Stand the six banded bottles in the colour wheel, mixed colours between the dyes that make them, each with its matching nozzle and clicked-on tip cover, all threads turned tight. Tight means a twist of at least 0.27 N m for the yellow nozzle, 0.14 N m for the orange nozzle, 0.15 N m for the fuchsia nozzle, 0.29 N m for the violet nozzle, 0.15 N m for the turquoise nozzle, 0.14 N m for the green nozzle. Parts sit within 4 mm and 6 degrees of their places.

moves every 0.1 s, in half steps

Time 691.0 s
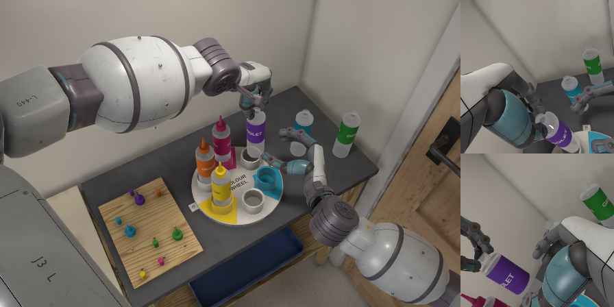C554 R527704400422520560561500579062t521517653i534599654m509600654e646721290 L511678414503600504445505417010t523458653i534423655m508432652e419586313

L486532501t503492498
L492540502t503493498i499508498m500498501
L498548504m500499500e505520512
L500548504e507520513
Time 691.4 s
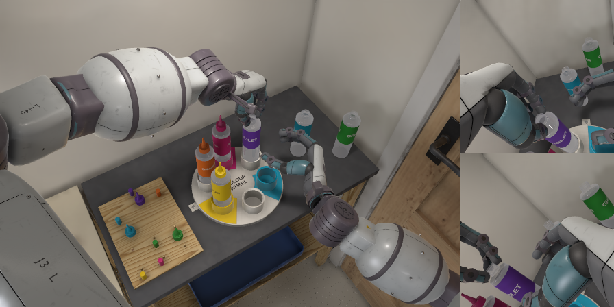C554 R527704400422521560561500579062t521517653i534599654m509600654e645721290 L509686415503600504445505417011t523458653i534423655m509430653e418590314

L500540504e507520513
L500530504t502495498i499506498e502514505
L499518502t501498499i500502499
Lt500501500i500499500
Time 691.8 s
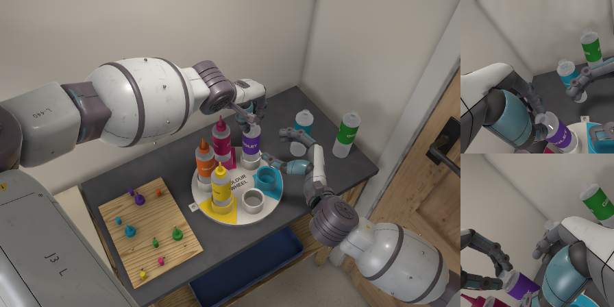C554 R527703400422520560561500579062t521517653i534599654m509600654e645721290 L509692415503600504445505417012t523459653i534423655m509430653e419593316

Lm500499500
Lt500501500i500499500m500498500
Lt500501500i500499500m500498500
Lt500503500i500497500m500496500
Lt500507500i499494500m500492501
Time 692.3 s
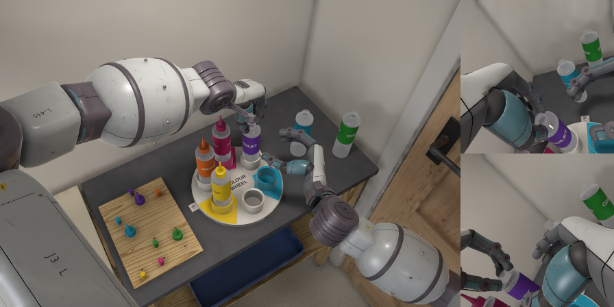C554 R527704400422521560561500579062t521517653i534599654m509600654e646721290 L509693415503600504445505417016t523461653i534420655m509428653e419593316

Lt499509500i499493499m500488501
Lm500490501
Li500498500
Lm500497501
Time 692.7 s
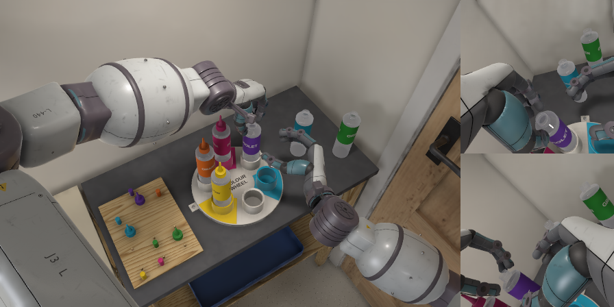C554 R527704400422521560561500579062t521517653i534599654m509600654e646721290 L509693415503600504445505417034t522469653i533414655m509416654e419593316

hold
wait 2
L500490500
L500476500
L500460500
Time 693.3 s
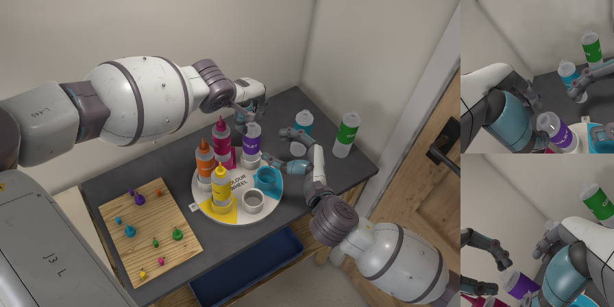C554 R527704400422521560561500579062t521517653i534599654m509600654e646721290 L509691415503600504445505417035t522470653i534414655m509415654e419592316

L498452499e495476488
L490456497e493474484
L477466492500498500500
L451466485498496499500
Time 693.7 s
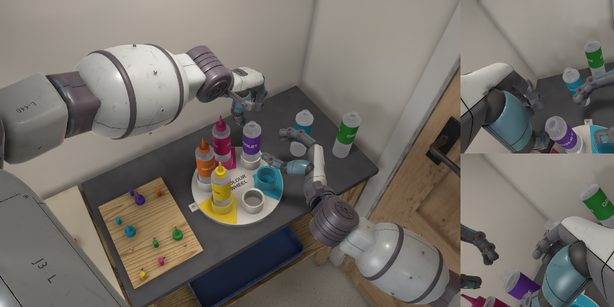C554 R527704400422520560561500579062t521517653i534599654m509600654e646721290 L507682415503600505445506417035t522470653i534414655m509414654e417588312

L425464475497494501500
L404464468497492501500e444490428
L390476463497490501500e442498423
L388496459497488501500e436524417
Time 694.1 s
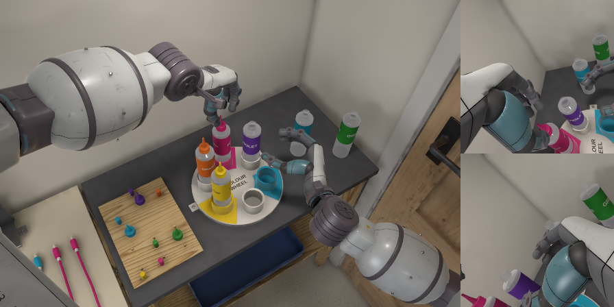C554 R527703400422520560561500579062t521517653i534599654m509600654e646721290 L489676409503600504450504414035t522470653i534414655m509414654e406587299

L386516458496486503500e436546417
L391536458496488503500e447542425
L395544458496488503500
L403560456496490503500
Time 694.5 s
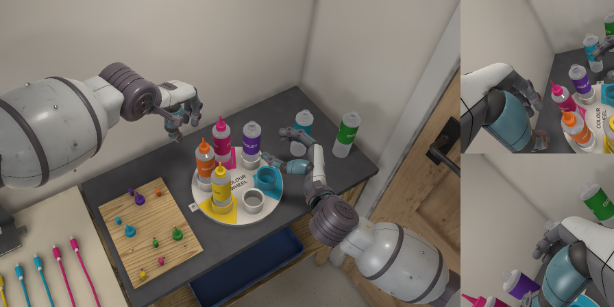C554 R527703400422521560561500579062t521517653i534599654m509600654e646721290 L466681400501600502458502409035t522470653i534414655m509414654e395594283

L408568456497492501500e464558437
L411574458497494501500e467556436
L411580458499494502500
L415582460499496502500
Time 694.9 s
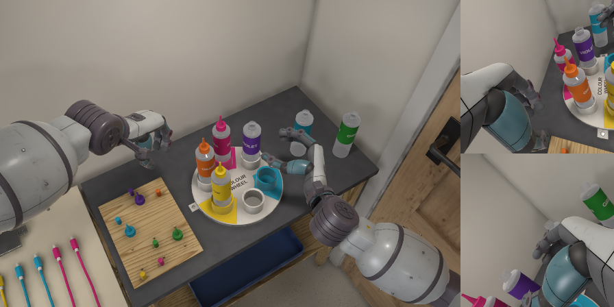C554 R527704400422521560561500579062t521517653i534599654m509600654e646721290 L448696391501600500462500407035t522470653i534414655m509414654e388605270

L420580463500496500500
L429574468
L438566471499498502500
L456548480499498502500
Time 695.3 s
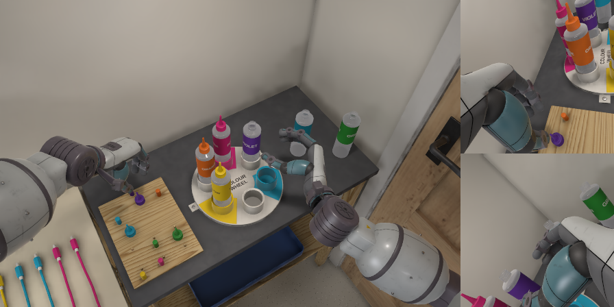C554 R527704400422521560561500579062t521517653i534599654m509600654e646721290 L433711384501600500464500407035t522470653i534414655m509414654e386612262

L473530487
L487512495
L496504498
hold
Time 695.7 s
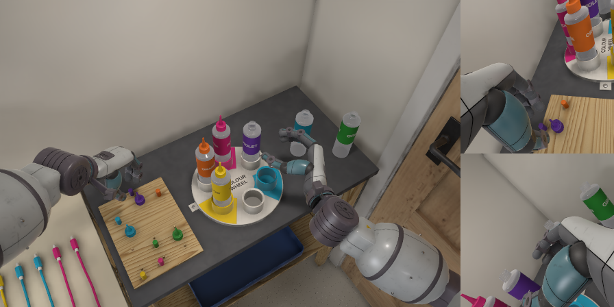C554 R527704400422521560561500579062t521517653i534599654m509600654e646721290 L429715383500600500464500407035t522470653i534414655m509414654e385614260

hold
hold
L505512503
L511526504
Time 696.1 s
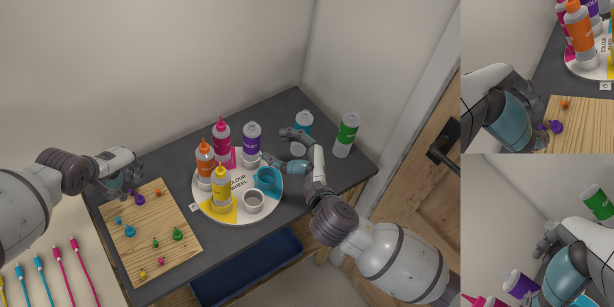C554 R527703400422520560561500579062t521517653i534599654m509600654e645721290 L430717383500600500464500407035t522470653i534414655m509414654e385614261

L517542507
L517550507
L511556504
L504554502t500498500i500503500m500502500e507514524
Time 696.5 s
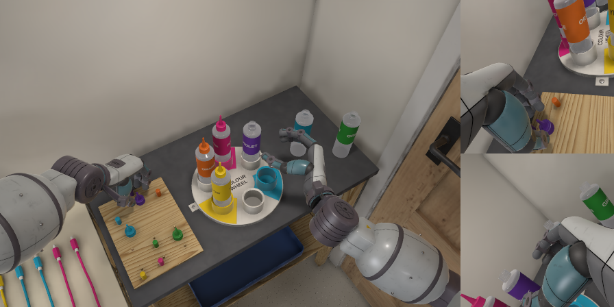C554 R527704400422521560561500579062t521517653i534599654m509600654e645721290 L433727384500600499464500407035t522470653i534414655m509414655e387617266

L500544500t500495500i500507500m500505500e506510519
L501534498e504508514
L500518500t499496500i500507499m500505500
Lt499496500m500505500
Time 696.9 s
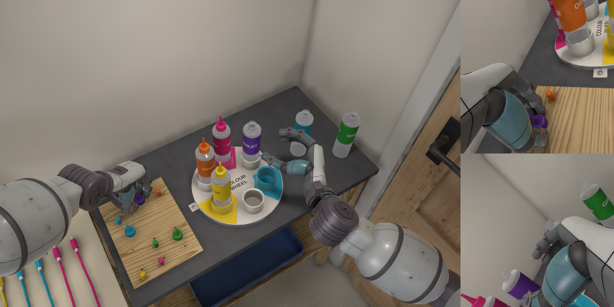C554 R527704400422521560561500579062t521517653i534599654m509600654e645722290 L433733384500600500464500407023t521465653i534422655m509420655e388619269

hold
Lt501495499i500503499m500502499
Lt502486496i499508498m500505497
Lt503479493i498511497m500508496
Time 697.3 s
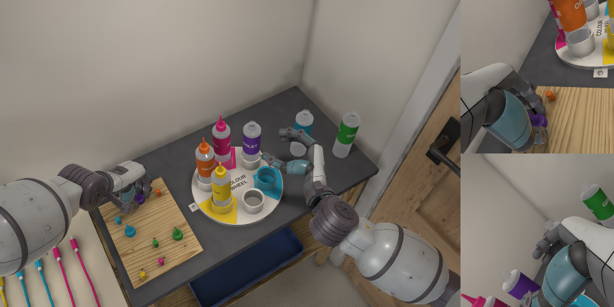C554 R527704400422521560561500579062t521517653i534599654m509600654e645722290 L433733384500600500464500407018t521461653i534423654m509423653e388619269

Lt502482494i498510497m500507497
R495502504 L500494500t502484496i498511497m500507498
R485504510 L500484500t501486496
R473506520 L500462500500494500500
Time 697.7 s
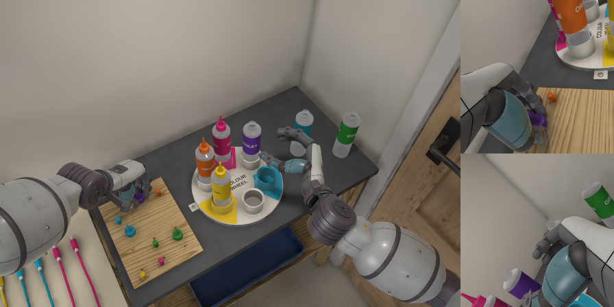C554 R525704402422520560561500579062t521517653i534599654m509600654e644722290 L433731384500600500465500407017t521461653i534423655m509424654e387618269

R460508528 L500440500500482500500t501487496i498510497m500506498
R455510532 L508414502498470499500t501489497i498509497m500505498
R456512531e453502524 L519396506498458499500m500504498e494474474
R465510526t500503500i500497500m500497500e462498523 L534388509500452500500t502488496e498474487
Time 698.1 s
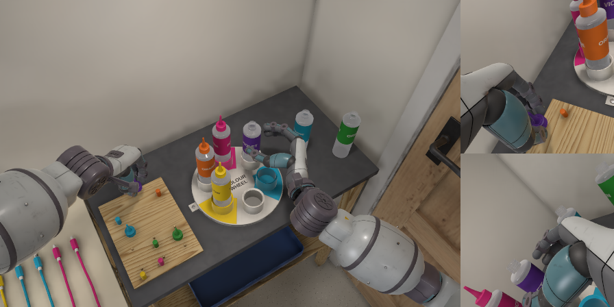C554 R516706408422520560561500579062t521517653i534599654m509600654e635723295 L435713385501600499487500401018t521462653i534423655m509424654e386615263

R474506522t500507500i500493500m500494500e470498518 L550388514501452503500t502486496m500505498e503474506
R483506514t500510500i500490500m500491500e479500509 L561394518499454502500t502485496e509474530
R492502507t500511500i500489500m500489500e490500506 L571400521499458502500t502483496i499510497m500506498e516468550
Rt500510500i500490500m500489500 L581406524497460501500t502483495e524464568
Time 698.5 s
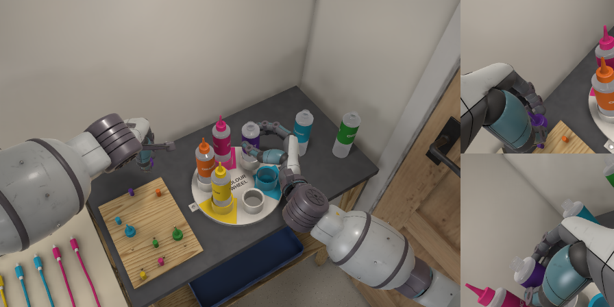C554 R513707410422520560561500579043t522526653i534589655m509589654e630723297 L447692388501600501519500402017t522461653i534424655m509424654e387609267

Rt500505499i500498500m500499500 L588416523497460501500e531462581
Rt501521495i499492498m499494497 L596424528499460502500t502485496e541458596
Rt503536488i498485495m499487494 L603438529499462502500t502487496i498509497m499505498e556460610
Rt503537488i498481495m499483494 L609448535497460501500t502488497e571460624
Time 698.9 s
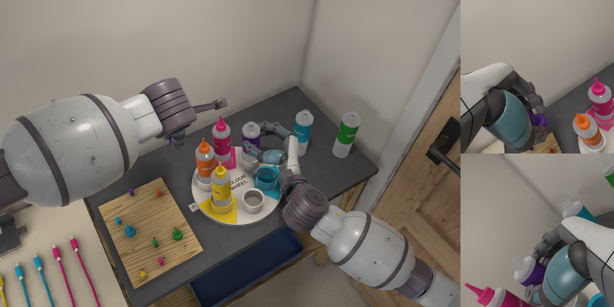C554 R513707410423520560561500579039t522530652i534589654m509589654e630723297 L466676393501600501545501411017t522461653i534423655m509424654e395601285

Rt504539487i498477494m499480493 L615468536497454501500t501489497i498508497e588466635
L618488538497448501500m500504498e607478646
L621504541497442501500i498508498e620488643
Ri497479495m500482494 L616524543496440503500t502487497e632504638
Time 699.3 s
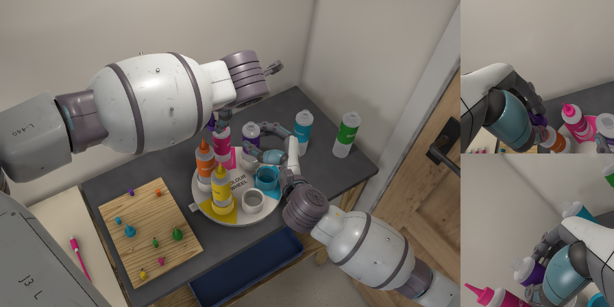C554 R513707410423520560561500579038t522529653i534587654m509587653e630723297 L490674401502600501575499434018t522462653i534423655m509424654e414597312

Rt503537487i497480495m500483494 L611534547498440504500t502486496i498509497m500505498e639520629
Rt503536488i498481495m499484495 L599550540496446503500e628534607
Rt503534489i498482495m499485495 L581550535499454502500e611538581
Rt502532490i498483495 L558538527500466500500
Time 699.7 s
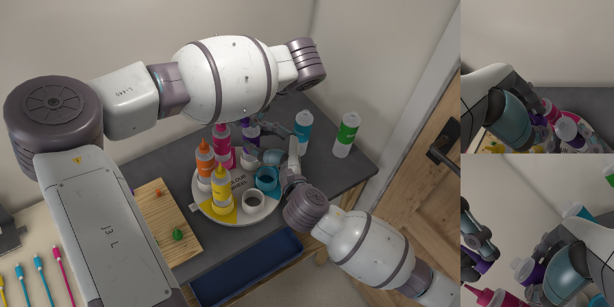C554 R513707411423520560561500579038t522529653i534587654m509587654e630723297 L508683409500600501594500465017t522461653i534423654m509424654e439602333

Rt502531491i498483496m499486496 L537530516500478500500
Rt502530491i498484496 L518516508500488500500
L507506504i499510497
Rt502529492 Lt501491497i499507498m500502499
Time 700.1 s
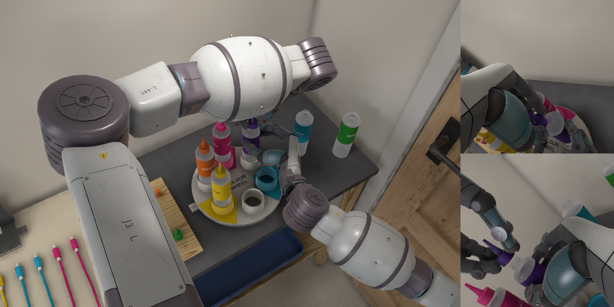C554 R513707410422520560561500579038t522529653i534588655m509588654e631723297 L512686411500600500596500472017t522461653i534423654m509424654e447606338

hold
hold
Rt502529492m500487496 L497502510t501488497i498509498m500504499
L495504518t502486496i498510497m500505498
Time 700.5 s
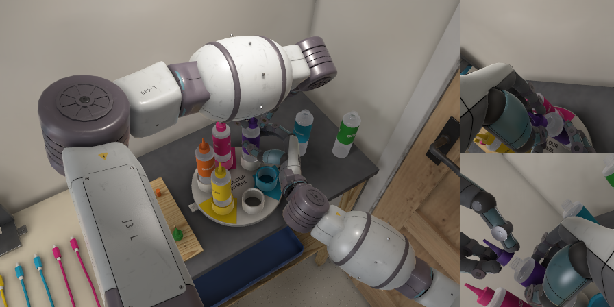C554 R513707410422520560561500579038t522529653i534588655m509587654e631723297 L511686412500600500596500472018t522462652i534423655m509424654e447606338

L495508518t502485496
Rt502530491m499487495 L495512513t502486497
L496516507i499509497m500504499
L499520502
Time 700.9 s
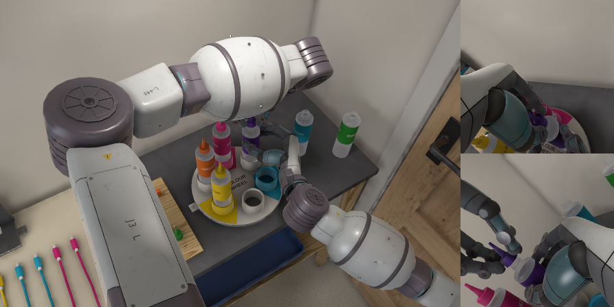C554 R513707410422520560561500579038t522529653i534588655m509587654e631723297 L511688414501600500596500472017t522462653i534424655m509424654e448608338

Rt502532490i498483495m500486495 L500520500t501488496m500503499
L500518500t501490497i498508498
Lt501491498i498507498m500502499
Rt502534490i498482496m499485495 L500504500
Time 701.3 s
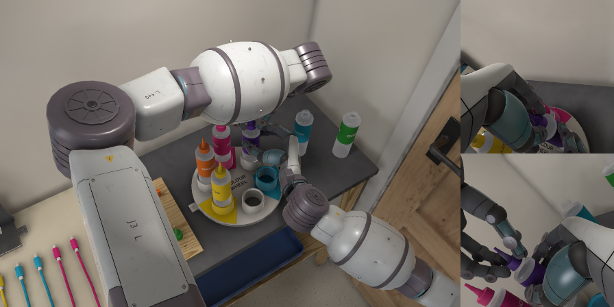C554 R513707410422520560561500579038t522529653i534587654m509587654e631723297 L511691414501600501596500472018t521462653i534424655m509424654e448609339

Lt502489497m500503499
Lt502488497i499508498m500504499
Lt502487496i499509497
Rt502531490i498483495m500486495 L499504502500510500500e495490497
L499504502500530500500t502488497e481482489
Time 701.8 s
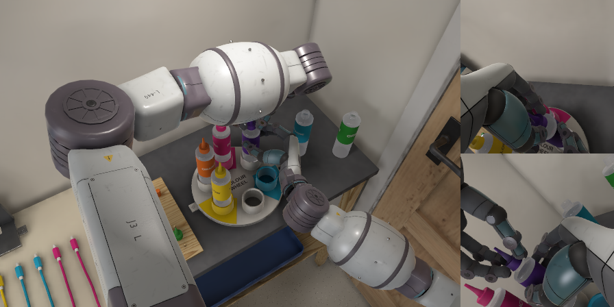C554 R513707410422520560561500579038t522529653i533588655m509587654e631723297 L511691414500600501595500468017t521462653i534424654m509424654e448609339

Rt502529492i498484496m499487496 L498502499500554500500
L498502499501576498500t502487496
Rt502531491i498483496 L498504499501588498500e427482455
L496502498501594498500
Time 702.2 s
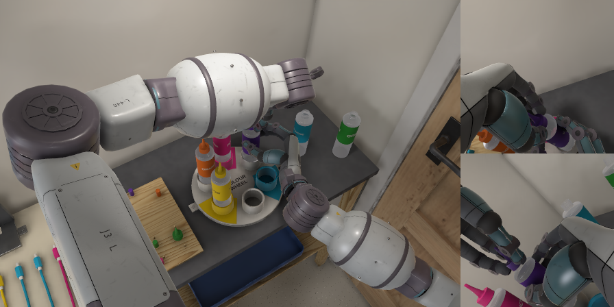C554 R513707410422520560561500579038t522529653i533588655m508587654e631723297 L511691414500600500566500425017t522462652i534424654m509424654e437605333

L498502499501596498500e423488444
L498502499501596498500t502484496i498510497m500504498
Rt502530491m500486495 L500502500499594497500m500505498e434496446
L498504499500592496500
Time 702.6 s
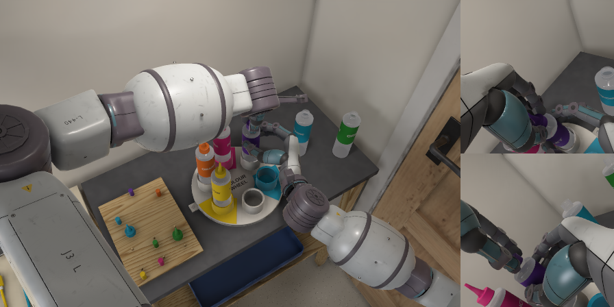C554 R513707410422520560561500579038t522529653i533588655m509587654e631723297 L510691414499600499506499400017t522462653i534424654m509425654e424603322

L500502500500586496500e461484463
L500502500500576496500e478472474
L499502502499568497500t502486496i498509497m500503499
L499502502501562498500t502487497
